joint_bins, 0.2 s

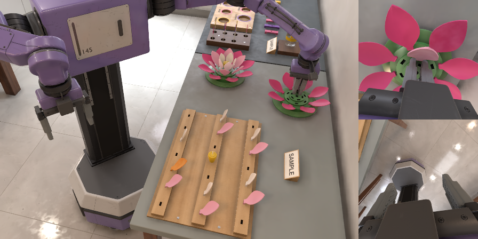R joints 152 48 41 119 -28 -92 77, 421 -212 234, 0 0 -100, 0 -100 0, 94. L joints 99 79 66 70 -56 -91 152, 467 613 42, 0 0 -100, 70 71 0, 11. Torso joints 698. Base. Camera 1067 -276 840, -61 37 -70, 51 86 1

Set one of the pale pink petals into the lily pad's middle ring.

128 128 128 128 128 128 128 255 128 128 128 128 128 128 128 71 128 128 128 128
